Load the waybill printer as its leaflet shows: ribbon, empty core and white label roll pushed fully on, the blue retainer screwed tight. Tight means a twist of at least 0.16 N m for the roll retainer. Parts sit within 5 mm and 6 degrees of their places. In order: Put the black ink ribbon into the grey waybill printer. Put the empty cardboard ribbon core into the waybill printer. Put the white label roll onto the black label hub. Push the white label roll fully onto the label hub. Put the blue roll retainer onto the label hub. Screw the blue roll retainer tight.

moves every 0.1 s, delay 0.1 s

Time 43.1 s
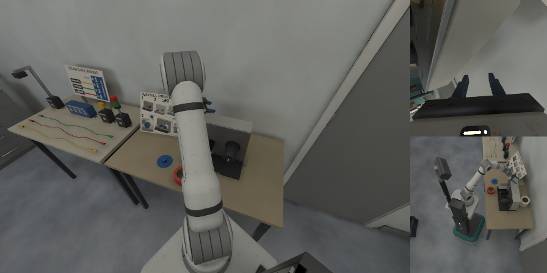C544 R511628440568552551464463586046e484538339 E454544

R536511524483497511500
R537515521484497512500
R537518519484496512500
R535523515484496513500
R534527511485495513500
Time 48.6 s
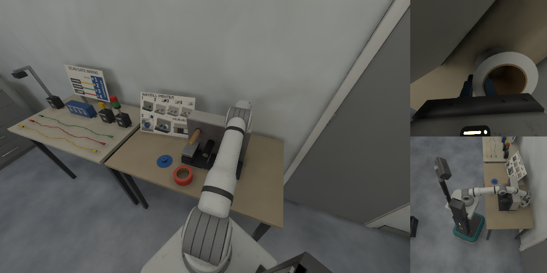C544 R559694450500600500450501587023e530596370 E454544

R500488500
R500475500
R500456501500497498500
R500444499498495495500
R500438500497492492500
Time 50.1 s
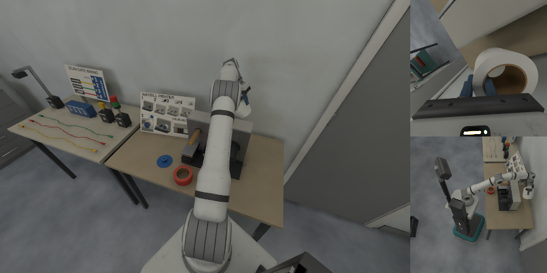C544 R558625446548587488434545560023e514565362 E454544

R490455479493491485500
R487463474492491485500
R486469469491492485500
R483477463490492485500
R481483460490493485500
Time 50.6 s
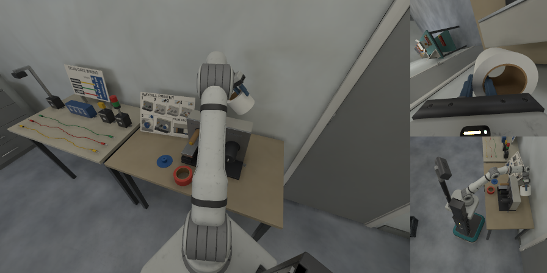C544 R552606433571569486441569542023e505549352 E454544

R480489457490493485500
R479493455490492485500
R479496453491492485500
R478499452491492485500
R478504453492492484500
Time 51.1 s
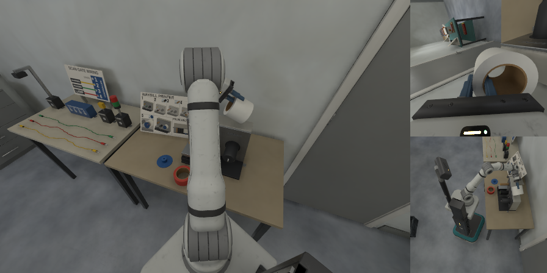C544 R542603412588545488458588522022e496535337 E454544

R478510454493491484500
R479517457494490484500
R481522460494489485500
R483530465495488485500
R485536471496488486500
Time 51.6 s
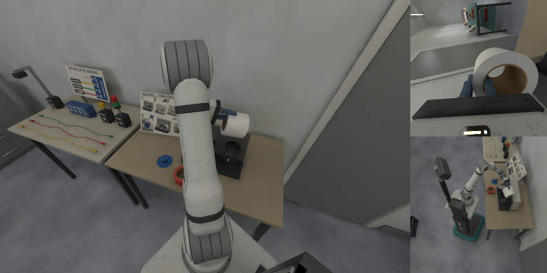C544 R532610391598519502481598506023e488530329 E454544

R487542478497487486500
R489544484498487487500
R492538489499489490500
R495527493499492493500
R499513496
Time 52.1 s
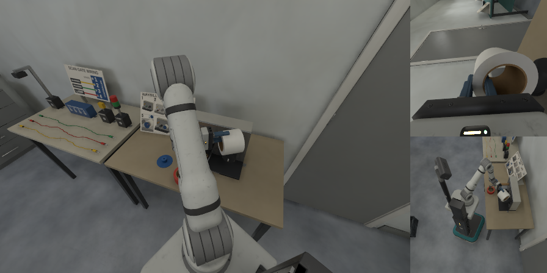C544 R526630382597499523500600501023e478541340 E454544

hold
R500498500500500499500
hold
hold
hold
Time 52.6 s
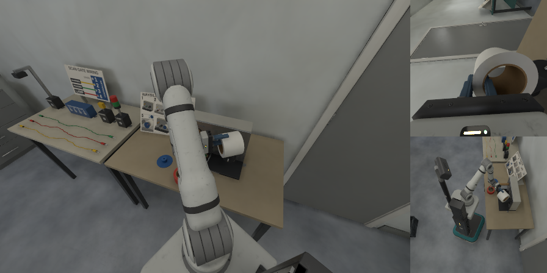C544 R526632382597498525502600499023e476544344 E454544

hold
B496500500
B486500500
R501498498501500499500 B474500500
B463500500
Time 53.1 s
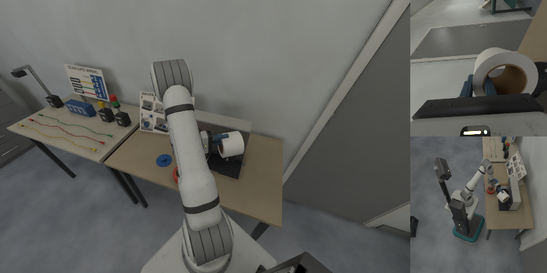C544 R526633381597498525502600499023e476544344 E454544

R502498498 B454500500
B448500500
B445500500
B445500501
B449500501
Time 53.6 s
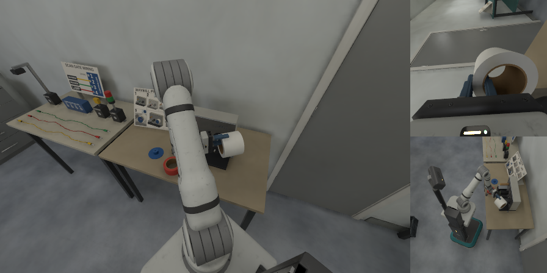C544 R526632382597498525502600500023e474544346 E454544

B456500501
B466500501
B477500501
hold
hold
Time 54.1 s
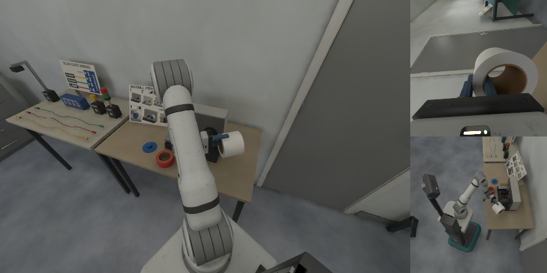C544 R526632382597498525502600500023e476544344 E454544

hold
hold
hold
hold
B500500500
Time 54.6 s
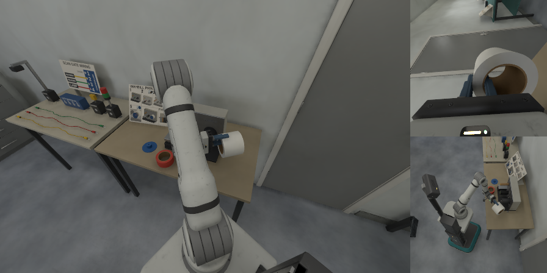C544 R526632382597498525502600500023e476544344 E454544

R497501500500498499500
R492504500500494499500
R484509502500489499500
R477514503501484499500
R474517502501482499500
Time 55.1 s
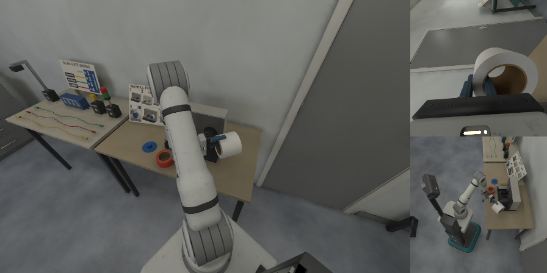C544 R522635382594498535502600500023e474545344 E454544

R472518502500481499500
R472518502500481499500
R471518502500480499500
R471518502500480499500
R471518502500481499500
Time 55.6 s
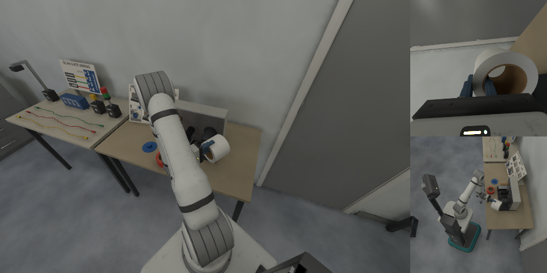C544 R507645384576498565502600501023e463552346 E454544

R472519503500481500500
R473520503499481500500
R475521506499481499500
R479524510500481499500
R484523512500483500500
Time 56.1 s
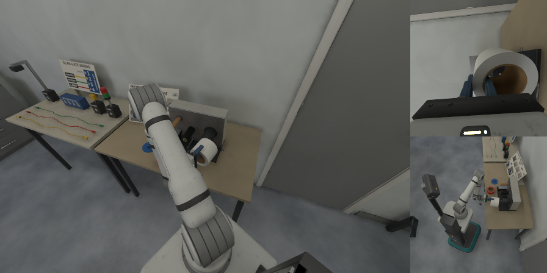C544 R493656386550499587501600500023e454563350 E454544

R490519511500487500500
R494511507500492499500
hold
hold
R501498500501500500500
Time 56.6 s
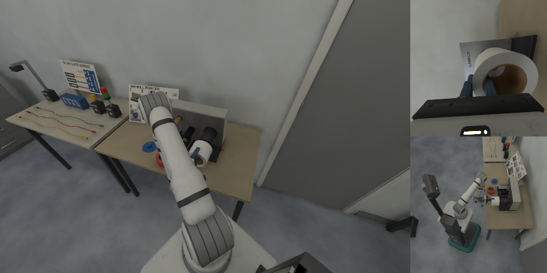C544 R489663390535500594501600499023e456574357 E454544

hold
hold
hold
hold
R500498500502500500500
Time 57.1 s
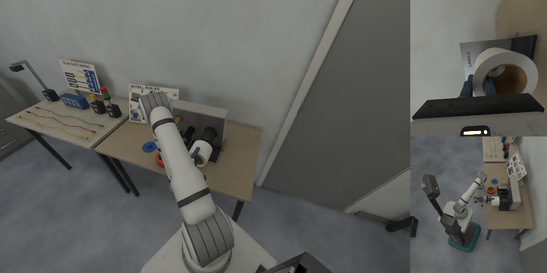C544 R489663390535500594500600499023e457573358 E454544

hold
R501499503
R504499511
R507498519500499499500
R509498522
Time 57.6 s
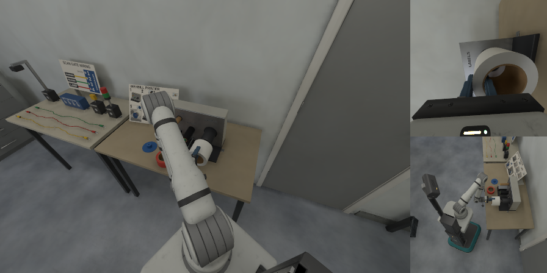C544 R490663393535500594500600500023e458574359 E454544

R508498520
R506498517
R505498515
R506498515
R506498516
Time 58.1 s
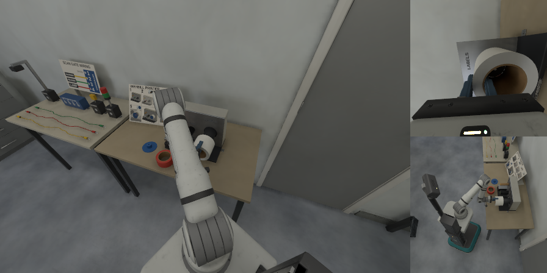C544 R494663402534500594501600500023e467571361 E454544

R507498518
R507498519
R507498519
R506499515
R503498508
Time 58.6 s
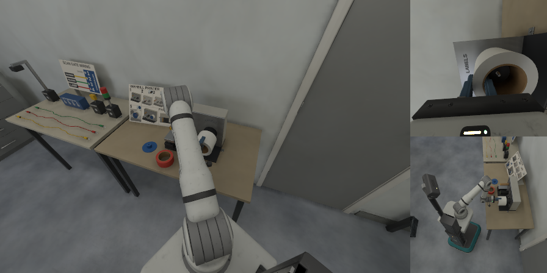C544 R497663411534500594501600499023e474570363 E454544

hold
hold
hold
hold
hold
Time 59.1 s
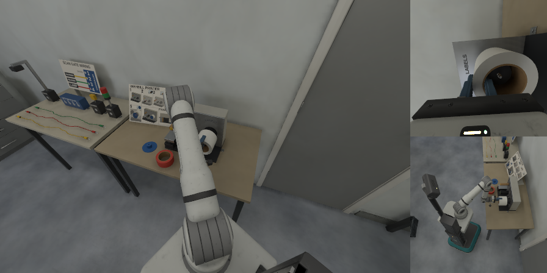C544 R497663413534500594501600499023e475570363 E454544

hold
R500498499
hold
hold
hold
